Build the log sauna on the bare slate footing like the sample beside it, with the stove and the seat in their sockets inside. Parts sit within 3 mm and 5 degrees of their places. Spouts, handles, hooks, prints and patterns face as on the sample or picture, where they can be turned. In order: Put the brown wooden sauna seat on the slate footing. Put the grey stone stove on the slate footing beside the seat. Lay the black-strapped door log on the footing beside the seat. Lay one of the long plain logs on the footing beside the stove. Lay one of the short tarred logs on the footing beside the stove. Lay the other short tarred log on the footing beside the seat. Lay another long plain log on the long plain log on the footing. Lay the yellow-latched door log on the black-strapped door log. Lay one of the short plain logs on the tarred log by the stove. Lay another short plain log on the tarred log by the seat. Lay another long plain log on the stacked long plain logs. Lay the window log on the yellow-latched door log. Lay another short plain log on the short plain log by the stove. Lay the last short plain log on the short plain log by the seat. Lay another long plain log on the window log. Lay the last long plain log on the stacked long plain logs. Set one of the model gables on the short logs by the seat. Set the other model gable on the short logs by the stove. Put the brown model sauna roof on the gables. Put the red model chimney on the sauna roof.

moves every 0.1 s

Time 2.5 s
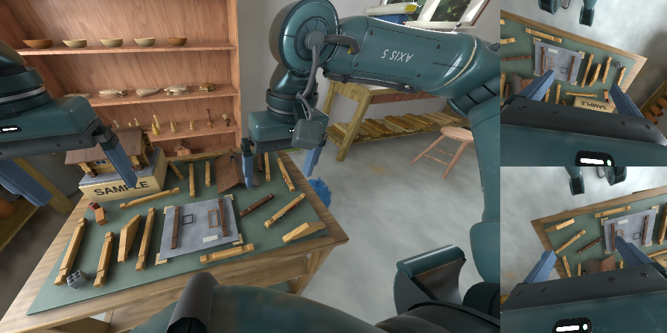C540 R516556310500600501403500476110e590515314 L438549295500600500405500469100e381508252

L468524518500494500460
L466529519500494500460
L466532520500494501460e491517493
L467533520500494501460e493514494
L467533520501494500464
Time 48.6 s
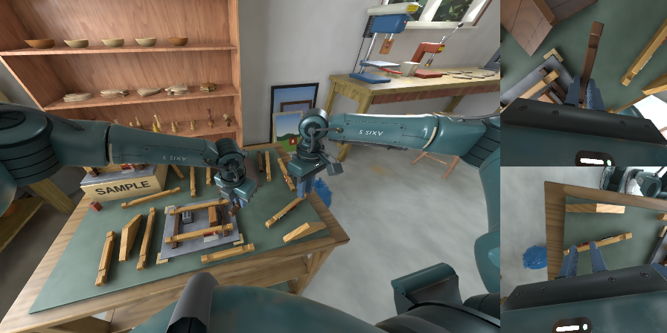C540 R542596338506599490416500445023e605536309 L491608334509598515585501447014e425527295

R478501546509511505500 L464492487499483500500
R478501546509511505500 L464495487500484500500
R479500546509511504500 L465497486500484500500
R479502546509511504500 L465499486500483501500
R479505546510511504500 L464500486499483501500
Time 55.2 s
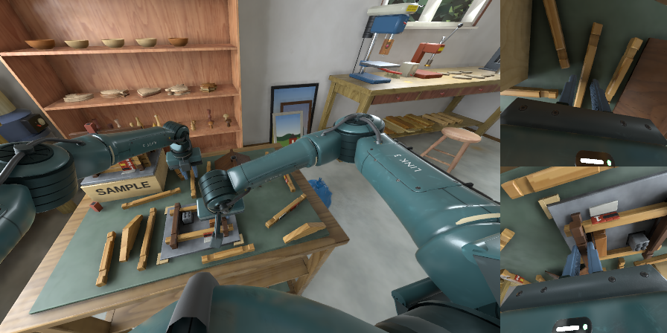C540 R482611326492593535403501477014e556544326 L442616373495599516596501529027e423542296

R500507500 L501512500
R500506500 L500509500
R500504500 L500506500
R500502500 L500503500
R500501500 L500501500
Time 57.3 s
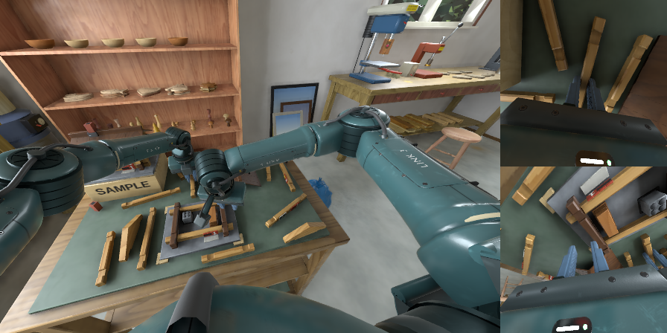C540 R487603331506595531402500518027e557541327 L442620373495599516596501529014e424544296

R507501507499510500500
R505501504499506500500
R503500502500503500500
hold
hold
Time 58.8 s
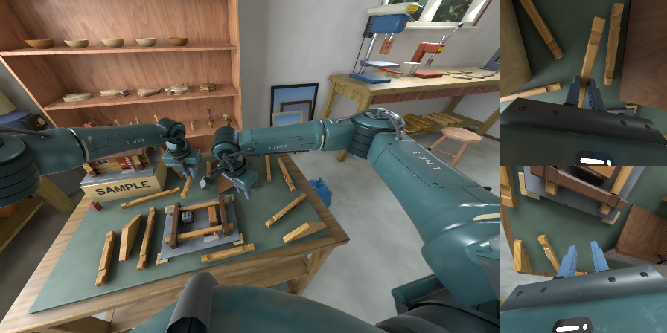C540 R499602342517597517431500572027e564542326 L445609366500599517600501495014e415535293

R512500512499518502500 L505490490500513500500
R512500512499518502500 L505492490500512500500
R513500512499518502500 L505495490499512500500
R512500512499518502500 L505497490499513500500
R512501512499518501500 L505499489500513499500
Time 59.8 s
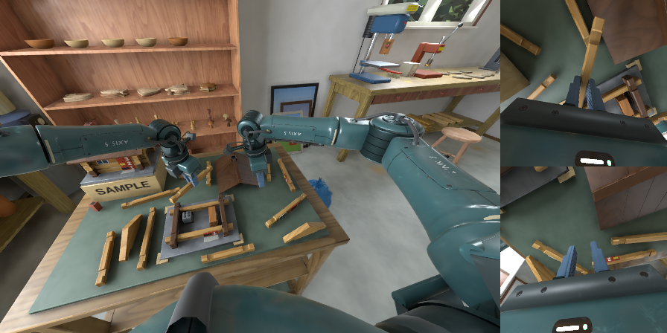C540 R513602355516599501494500600027e572544325 L451606354508599514585500448014e406531288

R511500513500518502500 L505500490499512500500
R512500512500518502500 L505500490499512500500
R512500512501518502500 L505500489500513500500
R511500512501518502500 L504500489500513500500
R511500513501518502500 L505500489500513500500
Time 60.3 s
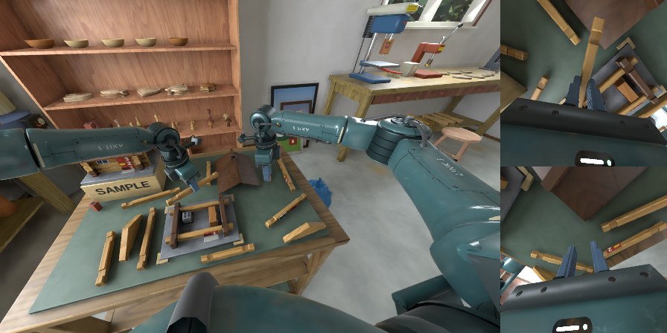C540 R519602362512599497529499596027e576545324 L454606348511599511570500429014e403531286

R512500513501518502500 L505500489500513500500
R512500513501518502500 L505500489500512500500
R511500513501517502500 L505500489500512500500
R511500513501517502500 L505500490500513500500
R512500513501518501500 L505500490499513500500
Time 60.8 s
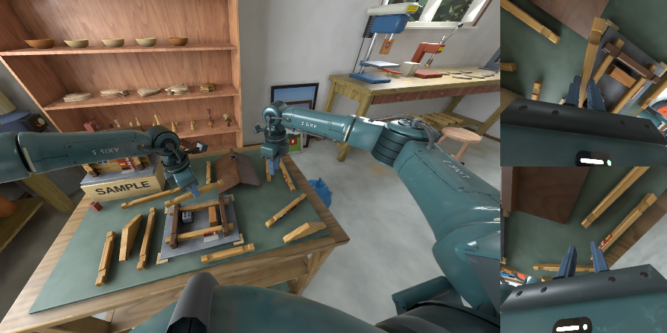C540 R526602369506600496559500580027e579545323 L456606342514599508550500414014e401531285

R512500513501518501500 L505500490499512500500
R512500513501518502500 L504501490500512500500
R512500513502518502500 L503501491500512500500
R511501513502518501500 L503501492500511500500
R511502514502518501500 L502502494500508500500
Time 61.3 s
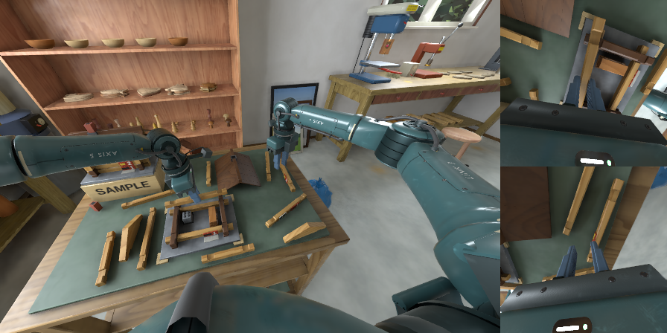C540 R532602376502600497584500555027e581546322 L458607337515599505530500405014e400532284

R512504514502518501500 L501503496500506500500
R513507513502518501500 L501503498500504500500
R512510513502518501500 L501503499500503500500
R510514512502517500500 L501502499
R508516509502516500500
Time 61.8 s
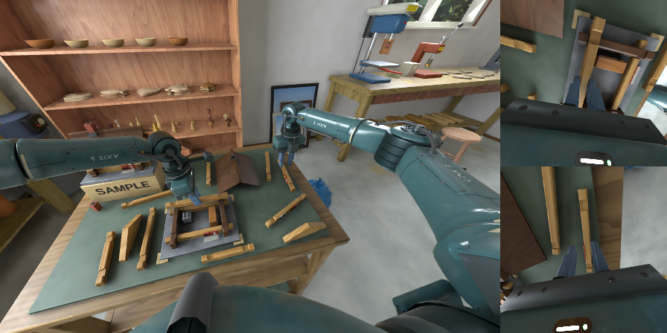C540 R539607383500600500597500524027e581548322 L459608336516599504524500403014e400533284

R506515506501512500500 L500501500
R504512504501507500500
R501508502
R500505500
hold
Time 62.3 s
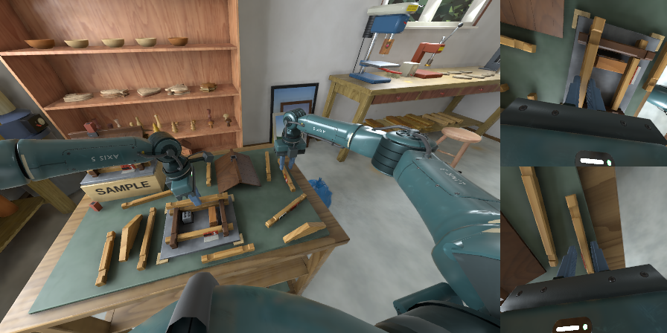C540 R540612385500600501599500514027e581551322 L459608336516599504524500403014e400533284

hold
hold
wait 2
R500502500 L500501500
R500506500 L499503501
R500509500 L499506501
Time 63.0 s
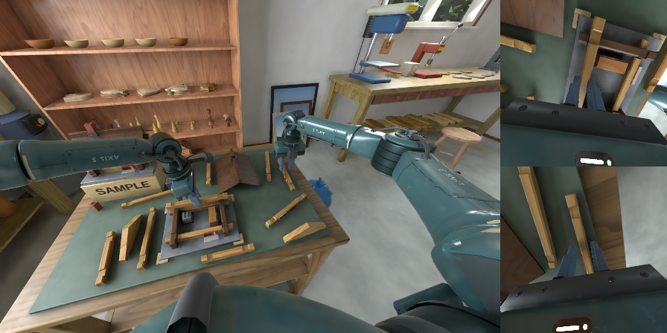C540 R540614385500600501599500515027e581551322 L459609337516599504525500403014e400534284

R500511500 L500507500
R500511499 L500507499
R500509499 L500506500
R500505500 L500504500
R500503501 L500502500
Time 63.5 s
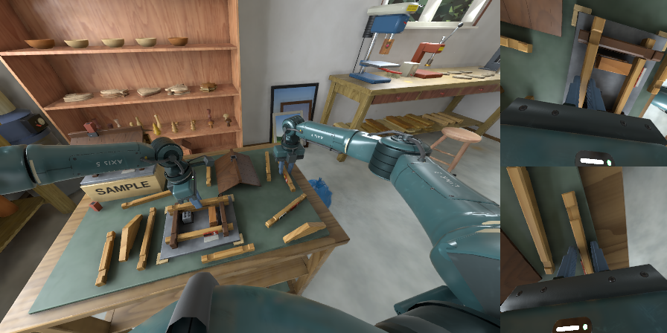C540 R540618385500600501599500515027e580553321 L459612336515599504524500403014e400535284

L500501500
hold
hold
R500500499499501500482 L500501500500500500510
L500501500500500500509
R500500500500500500500
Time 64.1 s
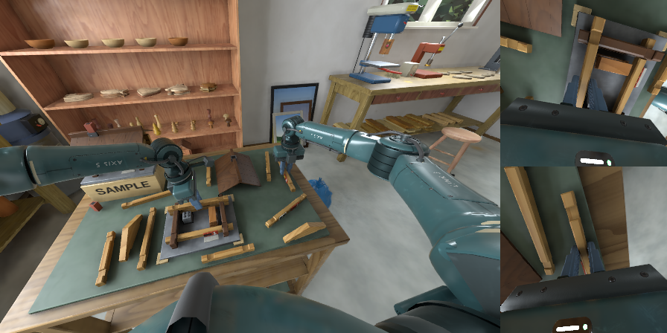C540 R540619385500600500599500514015e580554322 L459613336516599504524500403023e400536284

hold
hold
hold
R500497500 L500497500500498500500
R498494499500499500500 L500494500500495500500
R494488496500495500500 L499489500500490500500
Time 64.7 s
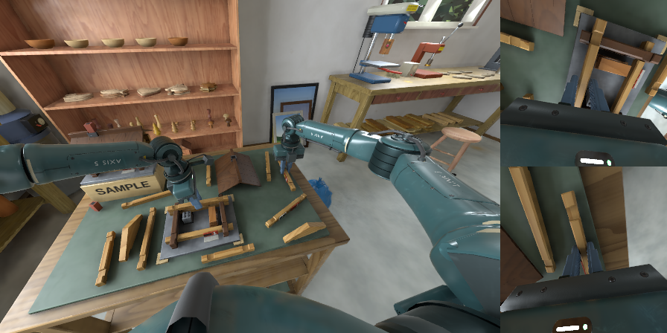C540 R539617384500600500599500516014e580553322 L459611336515599505530500405023e400535284

R490483491500491500500 L499485500500485500504e498487497
R483478484500488500500 L498485499500483500500e497486496
R477476478500484501500 L495486497500483500500e495487494
R473475475500482500500e502487501 L489491493500482500500
R470477472499482500500e498487502 L484495489500482500500
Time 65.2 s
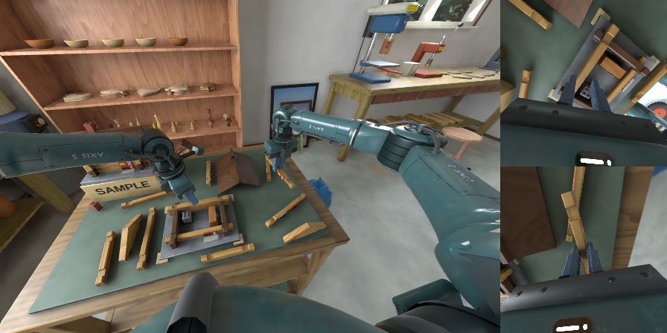C540 R528604373500600501591500542014e582548321 L455604334513599510559500420027e397528281

R468479471499482500500 L479498486500482500500
R469484472500481500500 L476500484500482500500
R469490472500482500500 L475500483500482500500
R469494471499482500500 L474500483500482500500
R469497471499482500500 L474500483499482500500
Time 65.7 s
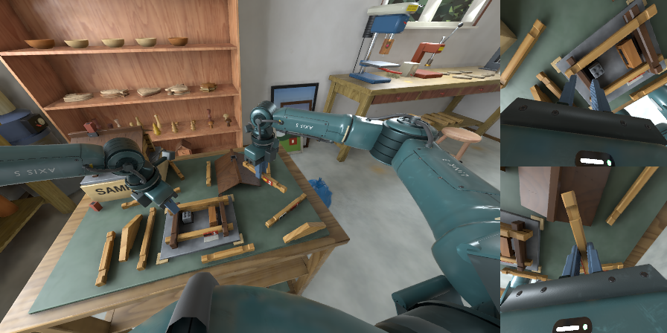C540 R510598357500600500570500571014e578545323 L442604325509599514584500445027e386526270

R470499472500482500500 L475501482499482500500
R470501472500482500500 L475500483500483500500
R469501471499482501500 L474500483500483500500
R469500471499482500500 L474500482500482500500
R470500471500481500500 L475500482500482501500
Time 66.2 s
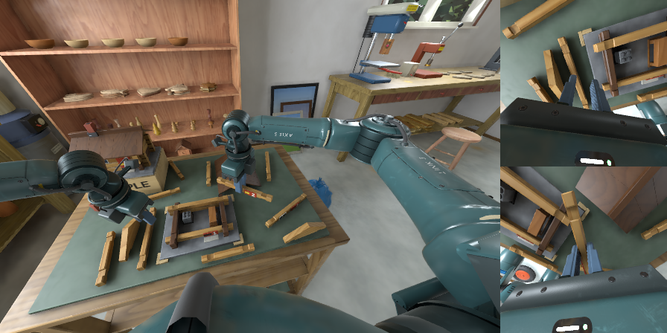C540 R493598342500600500541500591014e567545325 L428604315504599517597500477027e377526257

R470500471500481500500 L475500482499482501500e489498476
R469500472500482500500 L475500482499482500500
R469500472500482500500 L474501483500482500500
R469501471500482501500 L474503482500482500500
R470504471499482501500 L475505482500483500500
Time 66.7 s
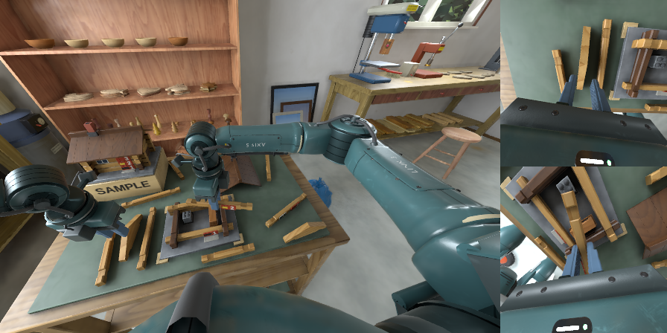C540 R476599326500600501506499600014e552545326 L414604305498599517599500511027e371528242

R471507472499482500500 L475509483500483500500e492515474
R474511476500483500500 L478513484500483500500e494515478
R478514480500484500500 L482515487500484501500e496510484
R486514486500488500500 L488514492500489501500
R492511492500493500500 L492512495500493500500
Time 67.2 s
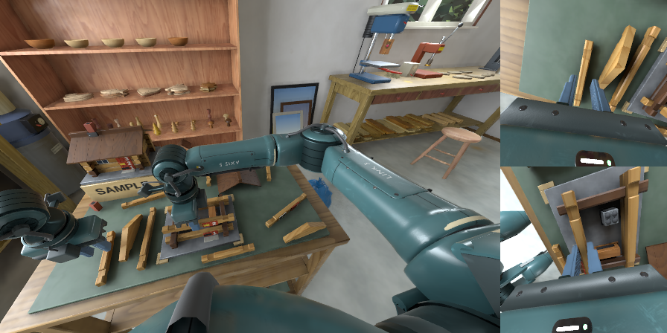C540 R464605315501600500478500598014e538549324 L404611298493598516593500538027e368534231

R496508496500497501500 L496508497
R498505499 L499505499
R500502500500500500500
hold
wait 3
R500502500 L501503501
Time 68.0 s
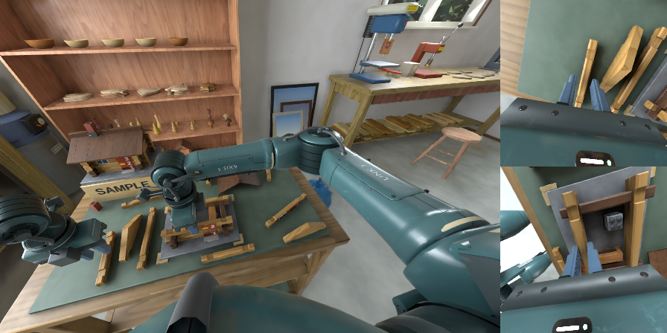C540 R464607314501600500476500597014e537550324 L403613298493598516592500539027e368535231

R500503500 L502506502499499500500
R500506500 L501509501
R500507500 L501511500
R500507500 L501511500
R500506500501500500500 L500509500
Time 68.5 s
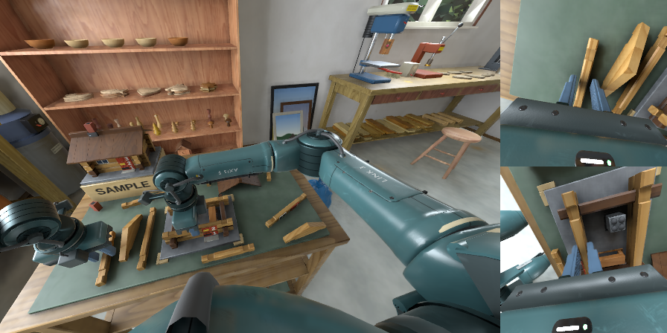C540 R464610314501600500476500597014e537551324 L404618299493599515592501540027e368536234

R500504500 L500506500
R500502499 L500503500e499507498
Le499506497
hold
hold
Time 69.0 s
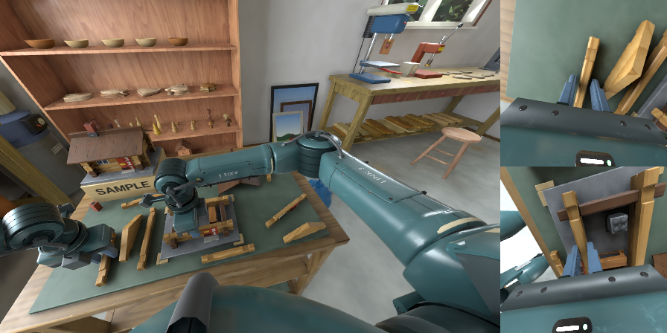C540 R464612314501600501476499597014e537552323 L404620299493599515592501540027e368538234

R500501500500500500510 L500501500500500500483
R500500500500500500509
hold
hold
hold
hold
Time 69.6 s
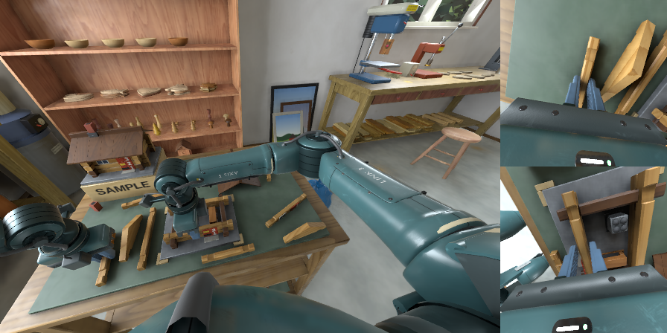C540 R464612314501600501476499597023e537552323 L404620298493599515592501540014e368538234

R500497500499500501500 L500497500500500500495
R500494500499500502500 L500493500
R501489499499500504500 L500487500500501500500
R503486498499501506500 L502481501500502500500
R507486496499501507500 L508477505500503500500
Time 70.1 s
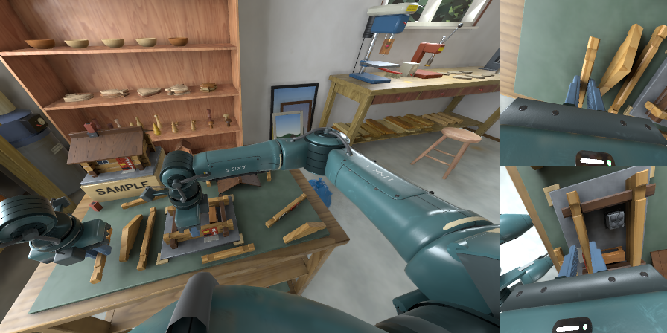C540 R465607314493600500477499597023e541551325 L405613299493599515592501538014e368537232

R511488494498500507500 L515475509500503500500
R517491492498500507500 L525477513500504500500
R521495490498500507500 L534482518500504500500e510486536
R525498488497500508500 L540489521500504500500
R529501486497500508500 L542494523500504500500
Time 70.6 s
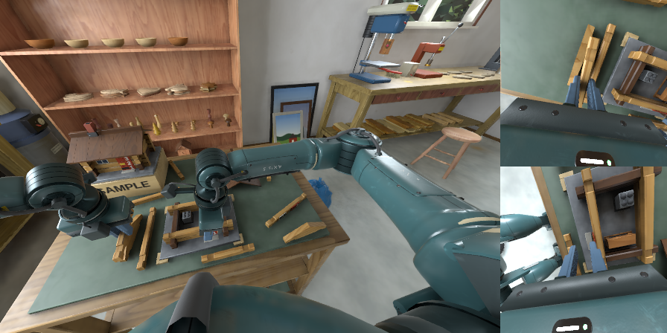C540 R476603308479598496477499597023e558552326 L421603308494599516595501531014e372531247

R528505487498500507500 L544498523500504500500
R523509489498500507500 L544500523500503500500
R518511491498500506500 L539501520500503500500e524495538
R514512493499500504500 L532502517501504499500
R509512495499499503500 L521503512
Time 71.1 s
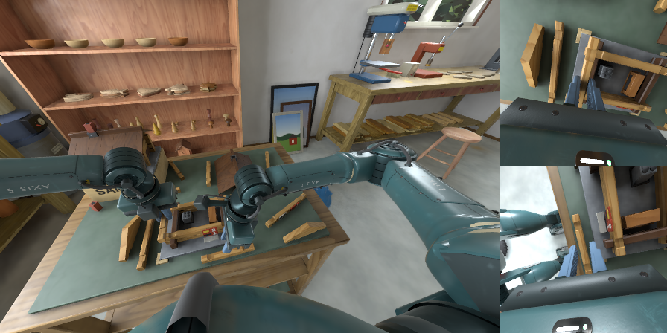C540 R486609303468595494477499597023e576558322 L442604319495599516597501525014e385529269

R505512496499499502500 L512505507500501500500
R503510498 L506504503
R501506500 L502502501
hold
R500501500
hold
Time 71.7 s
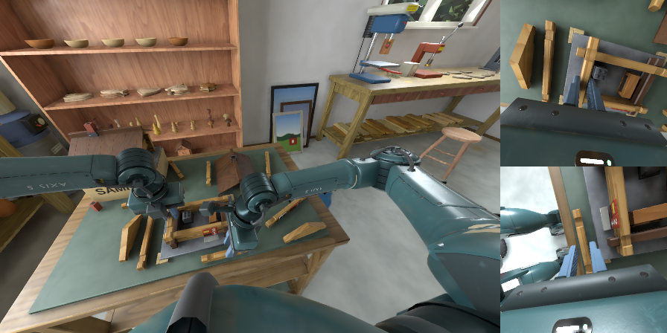C540 R488612302467594493477499597023e579560320 L444605320495599516597501524014e387530273

hold
hold
R500503500 L500502500
R500506500 L500504501
R499509500e499501500 L500506501500500499500
R499511500 L500507500
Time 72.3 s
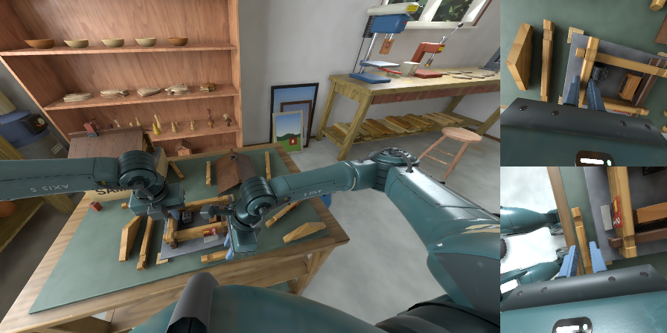C540 R487616302467594493477499597023e579561320 L444607321496599516597500524014e387531273

R500510500 L500507499
R501509500 L500506500
R500506500 L500505500
R499503500 L500503500
L500501500
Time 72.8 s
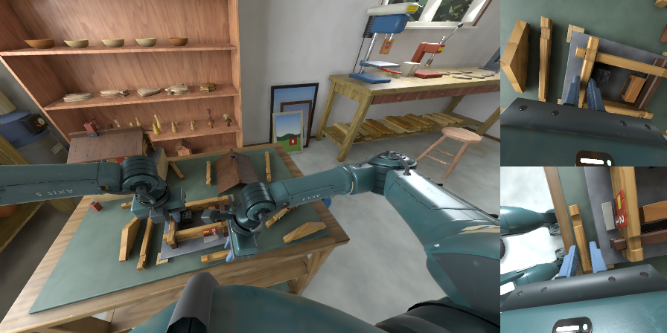C540 R487619302467594493477499597023e579563319 L444610321496599516597500524014e388533273

hold
R500500500500500500487 L500500500500500500510
L500500500500500500504
hold
hold
hold
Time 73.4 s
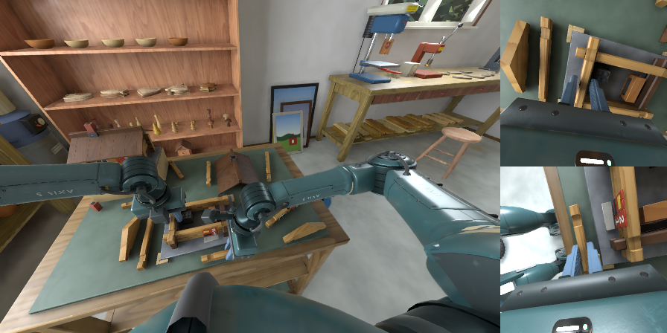C540 R487619302467594493477499597014e579563319 L444610321496599516597500524024e387533273

R500500500500500500495
hold
hold
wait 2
R500498500500498500500 L500498500
R500494500500495500500 L500496500
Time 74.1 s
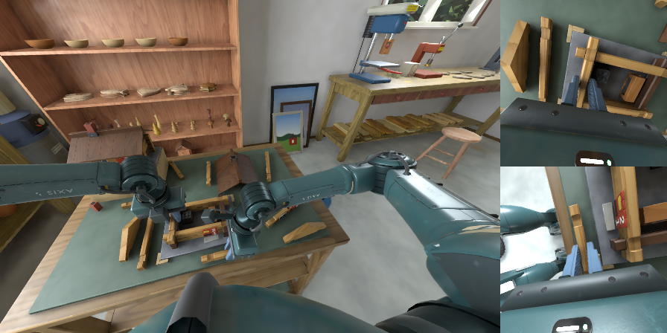C540 R487618302467594492474499597014e579563319 L444609321496599516597500524018e387532273

R500488501500490500500 L499493500500497500500
R500484502500486500500 L499490500501495501500
R499480505500484499500 L499487500501493501500
R498478507500483499500 L498485501501491500500
R497479510500482500500 L496484502501488500500
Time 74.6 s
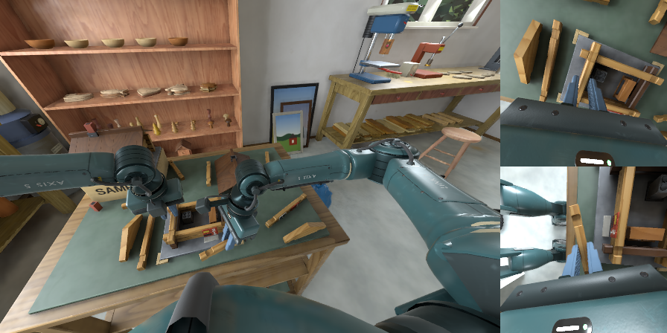C540 R487608305472594483448500585014e577556322 L443603321493598517593500537018e387530272

R497481512500482500500 L494484502501486501500
R497485513500482500500 L492486503501486501500
R497491512500482500500 L491489504501486501500e500491498
R496496513501482500500 L489493504501485501500
R496499513501482500500 L488496504501486501500
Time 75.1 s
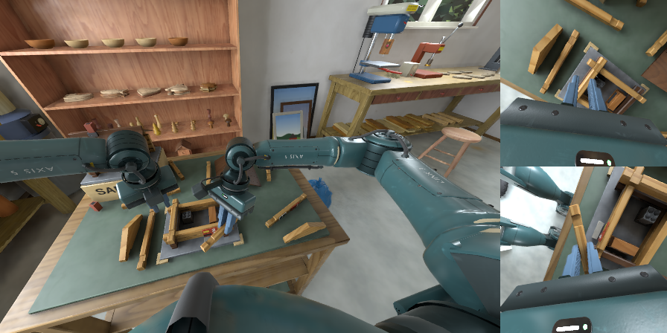C540 R485602311479595475422500562014e572552324 L438597323486598516579501561018e387525272

R497500513500483500500 L487498504501486501500
R497500513500483500500 L488499504501486501500
R497500514500482500500 L488499505501486501500
R497500514501482500500 L488500505501486501500
R497500513501482500500 L488501504501486502500
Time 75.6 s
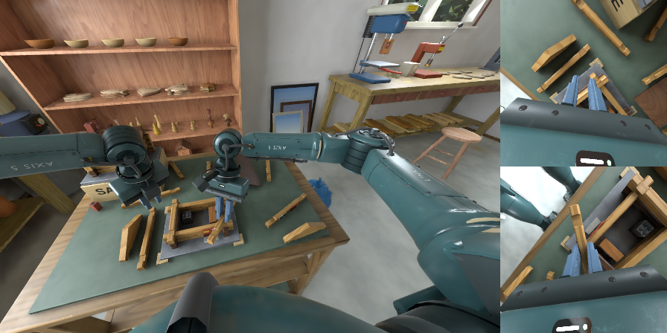C540 R483602319489595469406500533014e564552325 L431596325480597514560501580018e387526271

R497500513501482500500 L488500504501486502500
R497500514500482500500 L488500504501485501500
R497500514500482500500 L488500504501485501500
R497500513500482500500 L488500504501486502500
R498501513501483500500 L488500504500486502500e503496502
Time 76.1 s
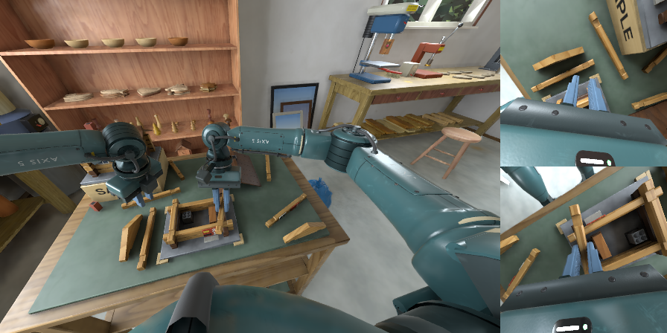C540 R482602326500594467400500499014e555551326 L425596327474596509535501594018e387526272

R498501512501483500500 L489500503500486501500
R498502510500485500500 L490499503501487501500
R499503507500489500500 L491499502501488502500
R499504504501493500500 L493500502500490502500
R500504502501496500500 L496500502500493501500
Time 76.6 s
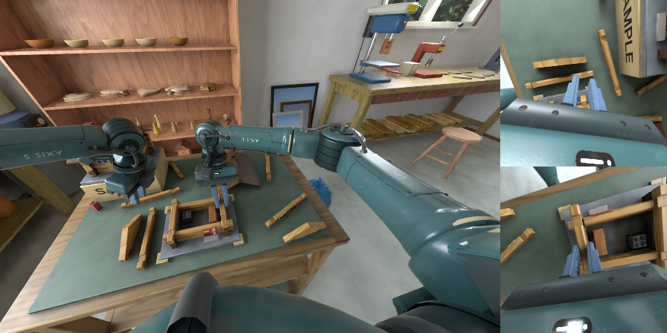C540 R481603330507595469403500477014e549550326 L420596329470595503513501599018e389525273

L497500501500495500500
R500501500 L498500500500497500500
hold
hold
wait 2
R500500500499500500500
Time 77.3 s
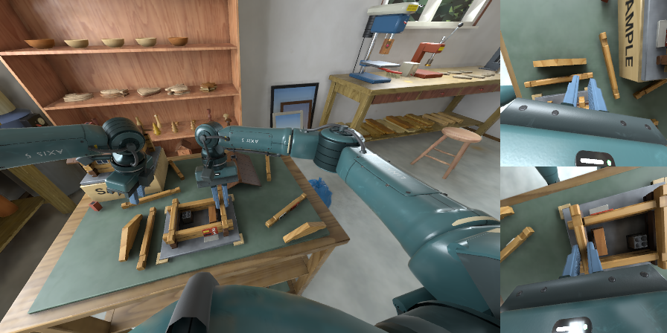C540 R481604331507595469403500477014e549550326 L419596329470595502510501600018e389525273

R499501500
R498502500
R499504500
R500506500
R500507500
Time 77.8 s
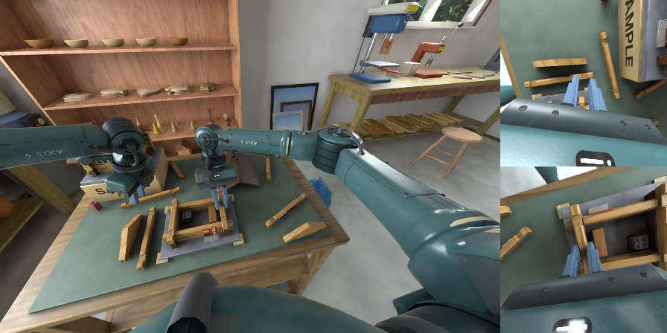C540 R481606331507595468403500476014e548551325 L419596329470595502510501600018e389525273

R500507500
R500506500
R500504500
R500502500500500501510
R500501500500500501509
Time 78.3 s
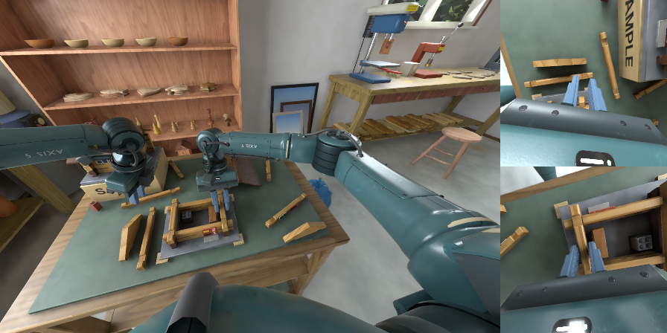C540 R481608331507595468403499477024e548553325 L419596329470595502510501600018e389525273

R500501500500500500500
hold
hold
hold
R500497500500502500500 L501498502500499500500
R499493500501505500500 L501496504500497500500
